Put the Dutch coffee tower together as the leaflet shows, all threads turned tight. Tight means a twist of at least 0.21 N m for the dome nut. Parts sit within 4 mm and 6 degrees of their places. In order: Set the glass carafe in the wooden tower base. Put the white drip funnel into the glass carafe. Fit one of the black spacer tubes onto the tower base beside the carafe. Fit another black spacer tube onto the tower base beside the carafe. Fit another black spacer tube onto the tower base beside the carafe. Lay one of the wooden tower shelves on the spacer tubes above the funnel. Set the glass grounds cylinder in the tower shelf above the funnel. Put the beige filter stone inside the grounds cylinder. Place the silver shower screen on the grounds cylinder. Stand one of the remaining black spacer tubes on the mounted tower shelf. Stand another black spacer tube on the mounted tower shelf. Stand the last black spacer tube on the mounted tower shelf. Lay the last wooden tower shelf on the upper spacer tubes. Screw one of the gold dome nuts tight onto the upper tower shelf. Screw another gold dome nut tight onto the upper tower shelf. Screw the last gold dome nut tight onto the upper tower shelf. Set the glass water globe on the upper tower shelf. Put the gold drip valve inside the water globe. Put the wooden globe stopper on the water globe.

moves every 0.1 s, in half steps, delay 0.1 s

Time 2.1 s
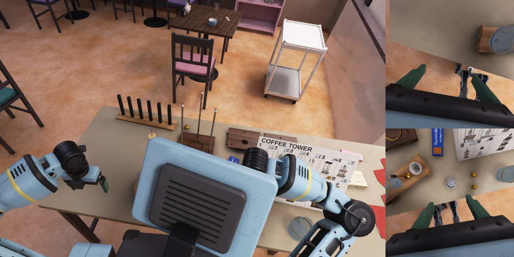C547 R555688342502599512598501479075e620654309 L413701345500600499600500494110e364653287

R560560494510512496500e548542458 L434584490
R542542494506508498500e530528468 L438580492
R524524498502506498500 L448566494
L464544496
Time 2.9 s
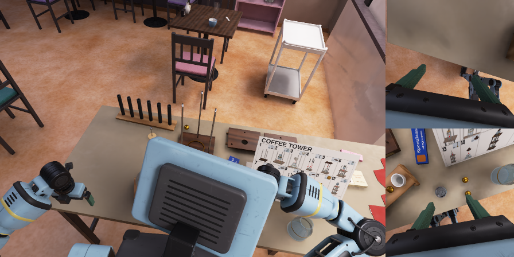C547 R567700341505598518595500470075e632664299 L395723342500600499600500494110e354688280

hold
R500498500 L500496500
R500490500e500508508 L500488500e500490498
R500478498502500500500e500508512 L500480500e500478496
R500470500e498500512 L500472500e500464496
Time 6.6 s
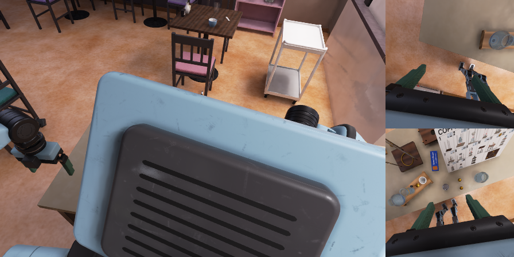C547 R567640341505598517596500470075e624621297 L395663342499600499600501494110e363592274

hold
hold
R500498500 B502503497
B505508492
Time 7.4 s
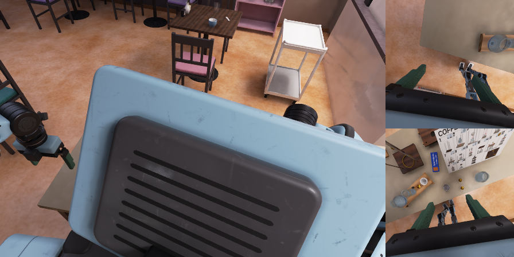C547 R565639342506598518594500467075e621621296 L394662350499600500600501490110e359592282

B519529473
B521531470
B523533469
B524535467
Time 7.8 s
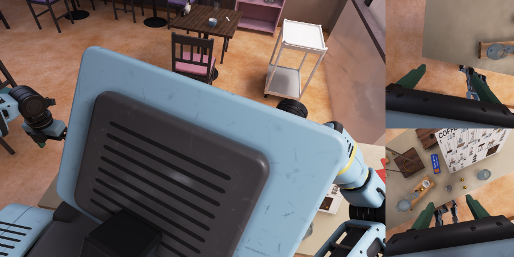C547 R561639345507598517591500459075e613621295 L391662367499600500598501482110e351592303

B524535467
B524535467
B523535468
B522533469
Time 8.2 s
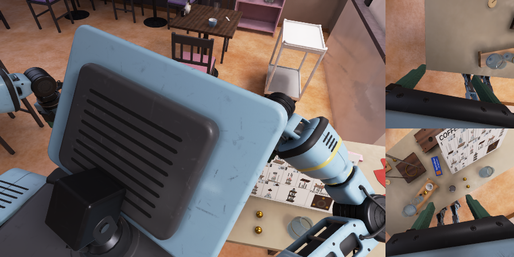C547 R557639351509598516587500450075e603621295 L390662390499600500596501472110e344592330

B521531471
B519528473
B517525476
B514521480
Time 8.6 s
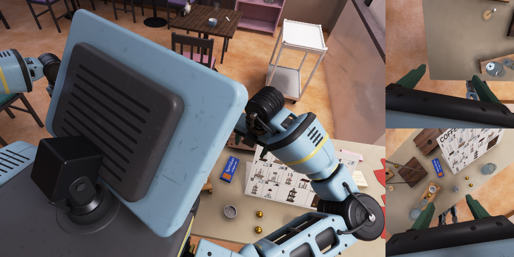C547 R553639356511598515582500443075e594621296 L390662410499600500593501464110e339592354

B511517485
B508512489
B505507493
hold
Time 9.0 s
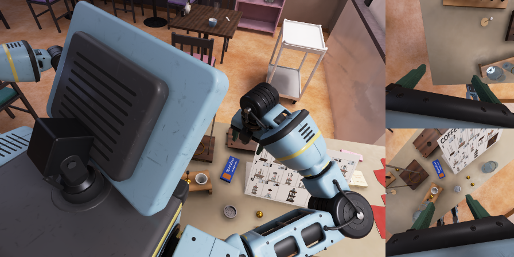C547 R552639358511598515579500439075e589621297 L391662421499600500591500459110e337592367

hold
hold
hold
hold
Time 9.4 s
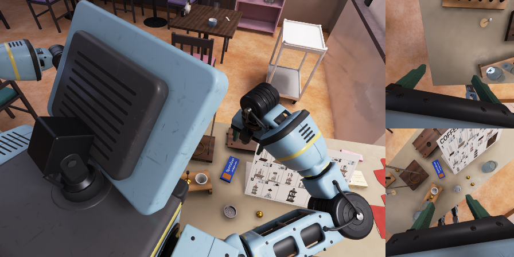C547 R552639358511598515579500438075e589621297 L392662421499600500591501458110e338592368

hold
hold
hold
R510512494502502498500e506496482
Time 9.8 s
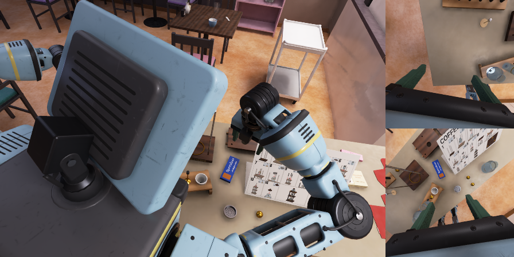C547 R552639358511598515579500438075e589621297 L392662421499600500591501458110e337592369

R522526488502506496500e514492460
R542546478504510496500e518494436
R558562470508512494500e521510420
R566572466510514492500e519526414
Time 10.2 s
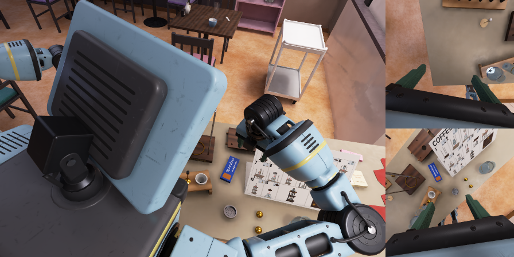C547 R559647355515597517575500434075e592620289 L392662421500600500591500458110e337592368

R568576464510516492500
R568574466510516490500
R568576464508516490500
R568576464508516490500
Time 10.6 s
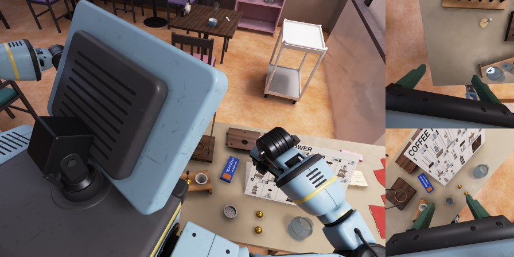C547 R574664347524595522567500425075e595626270 L392662421499600500591500458110e337592368

R570576464508516490500
R568576464508516490500
R568574464508518490500
R570574464508518488500
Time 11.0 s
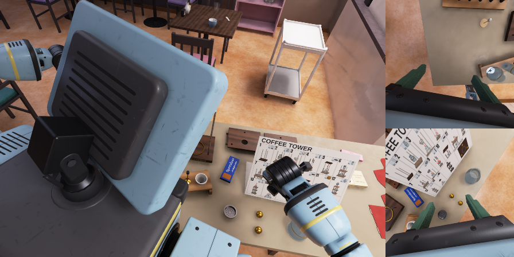C547 R590681339534591523556500417075e593629254 L392662421499600500591500458110e337592368

R570574464506516488500
R570576464506516490500
R570576464506516488500
R566572464506516488500
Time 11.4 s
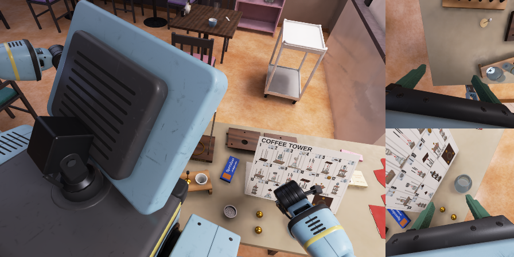C547 R605698331545587522545500411075e591631245 L392662421499600500591501459110e337592368

R560566468506514490500
R546550476504512492500
R528532486504508494500
R512516492
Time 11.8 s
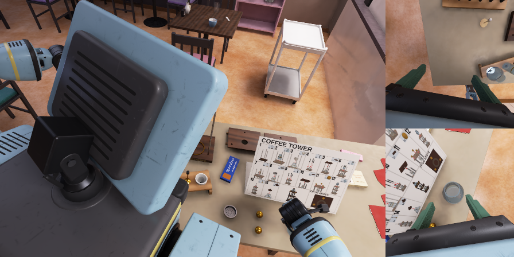C547 R617711325553582520536500407075e591632244 L392662421499600500591501459110e337592369

R504504496
hold
hold
hold
R506506502
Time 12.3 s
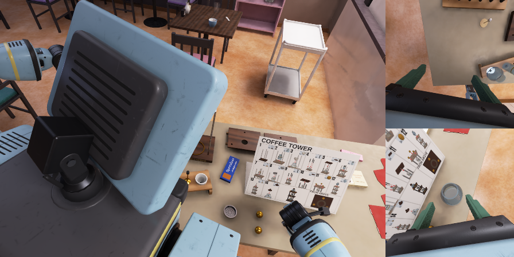C547 R618712324554582521536500407075e591633243 L392662421499600500591501458110e337592368

R516514504
R526526508
R534534510
R536540510
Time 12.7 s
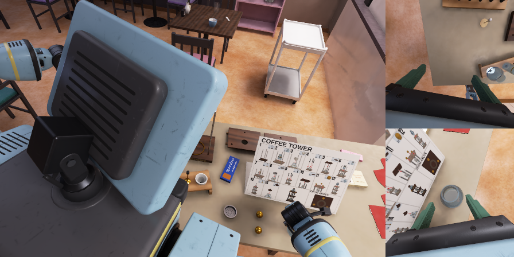C547 R622715325554582521536500407075e591634245 L392662421499600500591501458110e337592369

R532540508
R522532508
R514520506
R506510502
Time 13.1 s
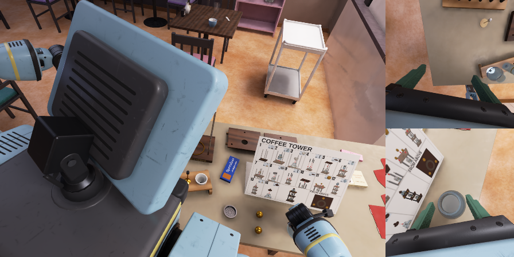C547 R629724327554582521536500407075e592638250 L392662421499600500591501458110e337592369

hold
R500500500
R500500500500500500474
hold
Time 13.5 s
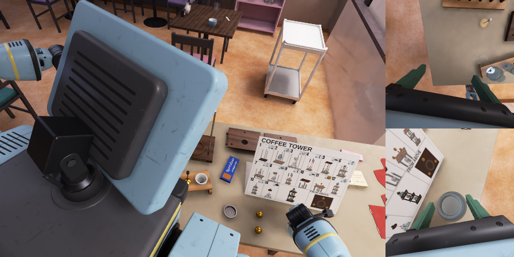C547 R629725327554582521536500407075e592639251 L392662421499600500591501458110e337592368

hold
hold
R500498500500500500495
R500488500
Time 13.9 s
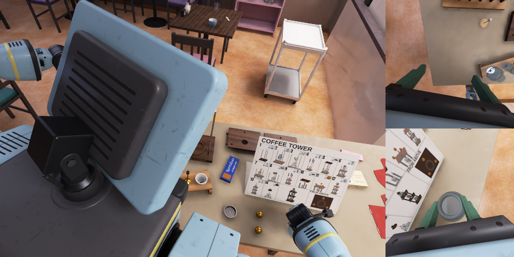C547 R629725327554582521536500407052e592639251 L392662421499600500591501459110e337592369

R500476500
R500470500
R500470500
R500480500
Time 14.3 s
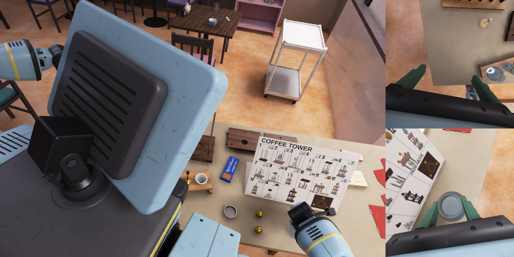C547 R629720327554582521536500407052e592637249 L392662421499600500591501458110e337592368

R500494500
hold
hold
R486494506500496500500
R468488514500492500500
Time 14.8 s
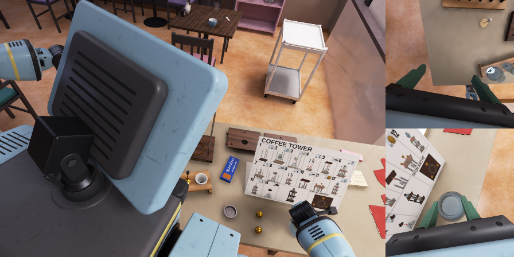C547 R629719327554582521536500407052e592636249 L392662421499600500591501458110e337592369

R444480526500486500500
R422474536500480500500
R408470539500478500500
R404470541500476500500
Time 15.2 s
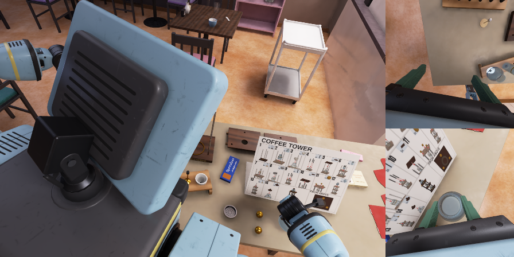C547 R615714334551582527547500412052e592636249 L392662421499600500591501459110e337592368

R404472545500476500500e506502526
R404474549500476502500
R408478553500478500500
R410484557500478500500
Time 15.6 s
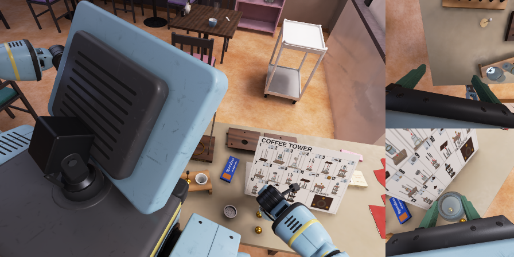C547 R594708344545582536563500422052e593637254 L392662421499600500591501459110e337593369

R414488565500478500500
R416490571502478500500
R416492571502478502500
R416494571500478502500e487518586
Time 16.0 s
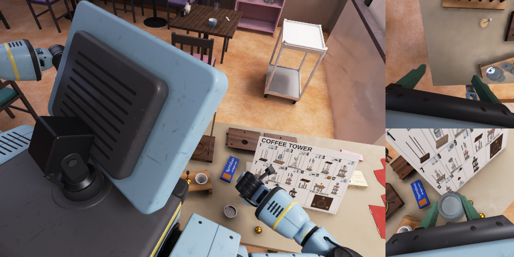C547 R575706359538582543575500434052e593643269 L392662421499600500591501459110e337593369

R418494571500480500500e483514588
R416494571500480500500
R416494569500480500500
R416492569502478500500
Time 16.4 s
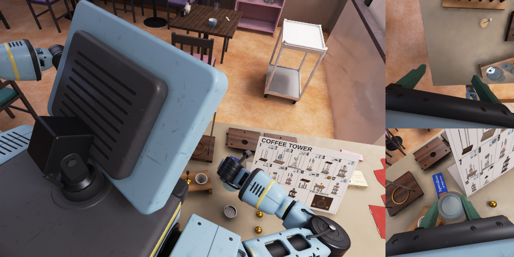C547 R556705375531582548584500446052e589647288 L392662421499600500591501458110e337592369

R416492571502478500500
R416492571500480500500
R416494569500480502500
R416494569502478502500
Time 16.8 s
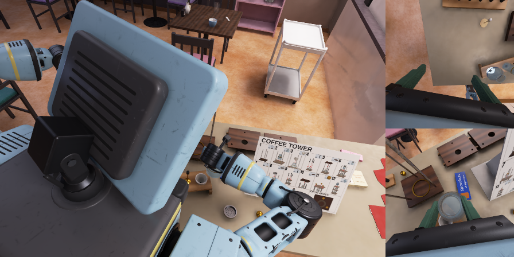C547 R537703391523582552592500460052e581650307 L392662421499600500591501458110e337592369

R420502563502478500500
R426514556500480500500
R438534542500482500500
R450550528500482500500
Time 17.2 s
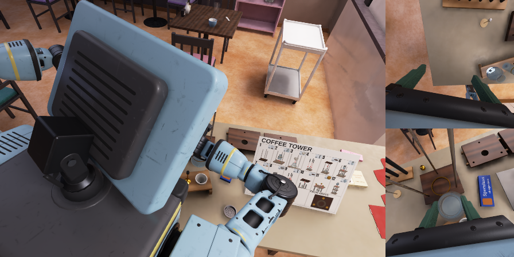C547 R520705405514582556597500475052e570651321 L392662421499600500591501459110e337592369

R466552512500486500500
R482540504500492500500
R492524498
hold
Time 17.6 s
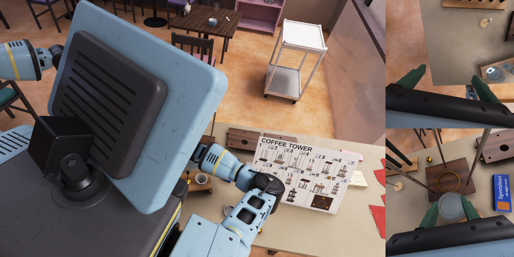C547 R514715408510582556599500484052e564656325 L392662421499600500591501458110e337592369

hold
hold
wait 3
R504500516
R508500536
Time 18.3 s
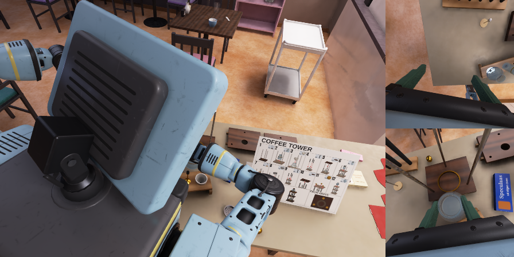C547 R514716408509582556599500484052e564657325 L392662421499600500591501458110e337592369

R510498554
R512498566500500498500
R510500570
R510500570
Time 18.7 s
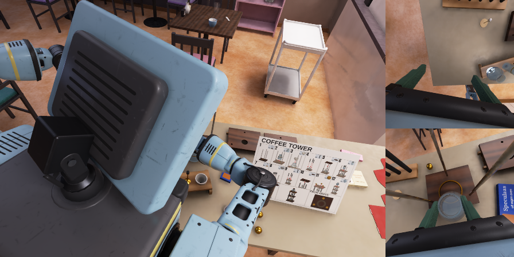C547 R516716421510582556599499484052e559655330 L392662421499600500591501459110e337592369

R510500562500500500500
R508504550
R506512530
R502514512
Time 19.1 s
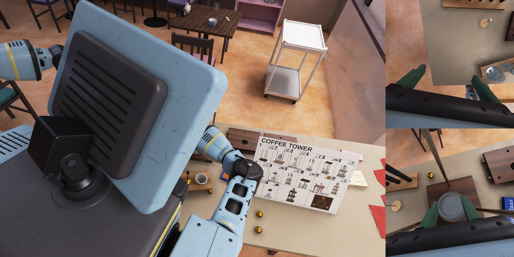C547 R518716433510582556599499484052e550654336 L392662421499600500591501459110e337592369

R500512502
R500508500500500500516
hold
R500504498
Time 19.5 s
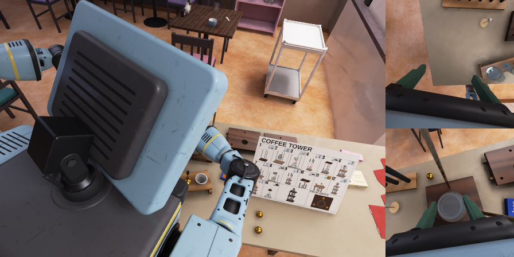C547 R518719434510582556599499484068e547655337 L392662421499600500591501458110e337592368

hold
hold
hold
R500498490
R498496478
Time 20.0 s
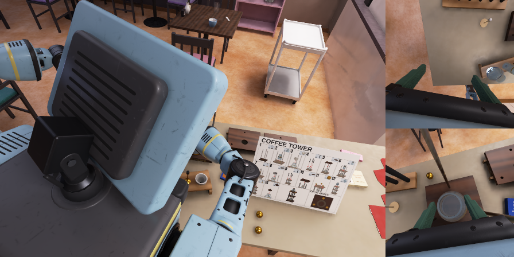C547 R518719434510582556599499484068e547655337 L392662421499600500591501458110e337592369

R494494460
R490492444
R492492436500498500500
R500494432500494500500
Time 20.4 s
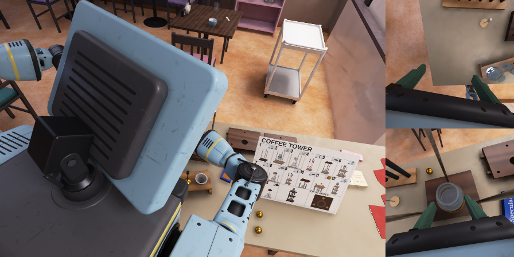C547 R517718426510582556599499484068e554655333 L392662421499600500591501458110e337592369

R516500428500488500500
R534504426500482500500
R546508424500474500500
R548510422500468502508
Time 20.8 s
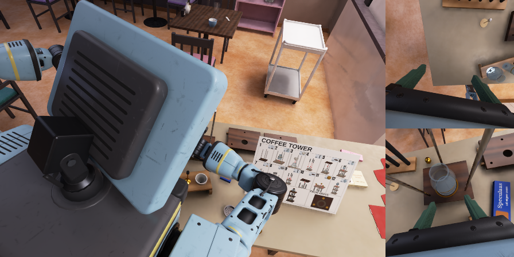C547 R520717410505582557600499492068e567655322 L392662421500600500591500458110e337593369

R537512418500468502500
R519512412500468502500
R503512406500468500500
R491512406500468500500
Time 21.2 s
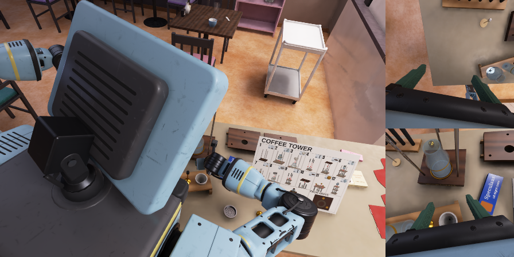C547 R528720392491582557599500516076e581652305 L392662421499600500591500458110e337592368

R488510424500476502500
R492506446500484502500
R496502474498490500500
hold
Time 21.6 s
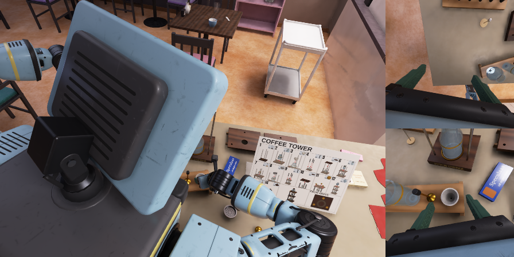C547 R526722375480582554594500534076e587650293 L392662421499600500591500459110e337592368

R500500502500500500500
hold
R500500500
hold
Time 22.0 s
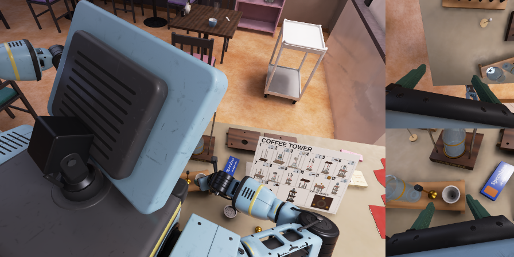C547 R526722374479582554593500536076e587650292 L392662421499600500591501459110e337592369

hold
R498506504
R498512508
R498520512
R496528518
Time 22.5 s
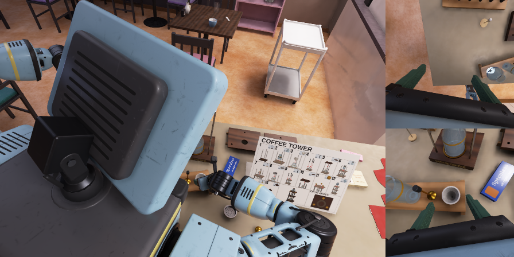C547 R525724375480582554593500536076e587651293 L392662421499600500591501458110e337592369

R492534522
R492536524
R494534524
R496530522
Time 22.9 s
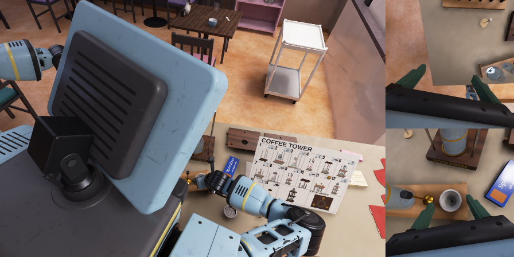C547 R524731380479582554593500536076e584655298 L392662421499600500591501459110e337592369

R496522516
R496514508
R500506504
hold
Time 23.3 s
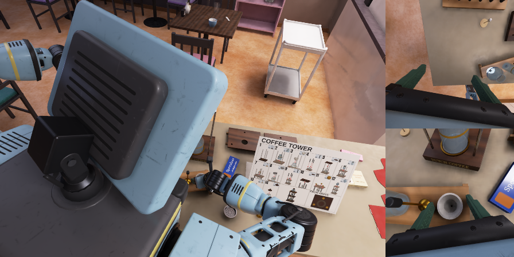C547 R523736383479582554593500536076e581658301 L392662421499600500591501458110e337592369

hold
R500500500500500500478
hold
hold
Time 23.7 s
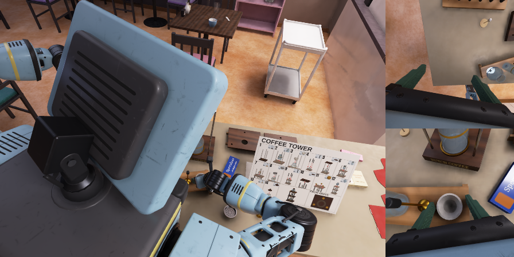C547 R523736383479582554593500536066e581658301 L392662421499600500591501458110e337592368

hold
R500500500500500500496
hold
R500498500
R500490500
R500480500
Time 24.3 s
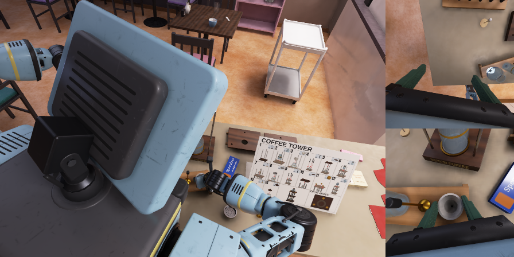C547 R523735383479582554593500536056e581658301 L392662421499600500591501458110e337592369

R500466500
R500456500
R502460500
R500474500
